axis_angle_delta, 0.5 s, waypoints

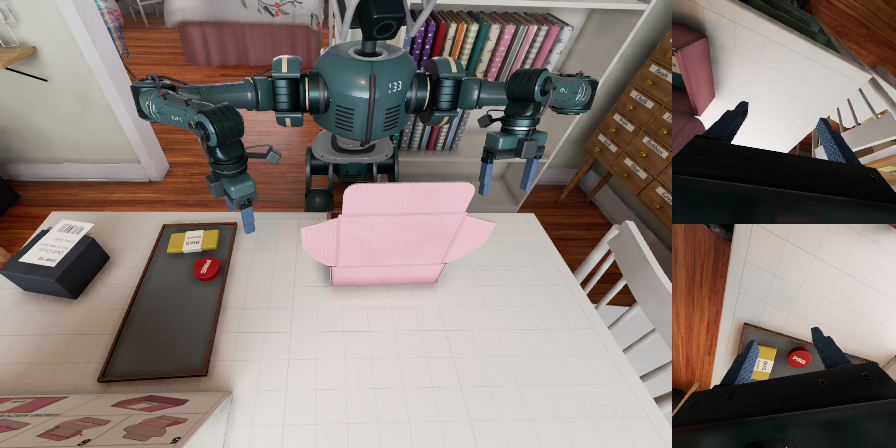R 422 -310 103, 5 -3 -100, 84 55 3, 74. L 392 277 142, 35 5 -94, -13 99 0, 95. Base. Camera 892 -151 584, -67 7 -74, 7 100 3

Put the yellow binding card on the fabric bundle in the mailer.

right position: -0.7 -12.3 -2.6; rotation: 0.08 0.11 -0.99 27.9
left position: 0.0 0.0 0.0; rotation: 0.91 -0.09 0.39 0.1
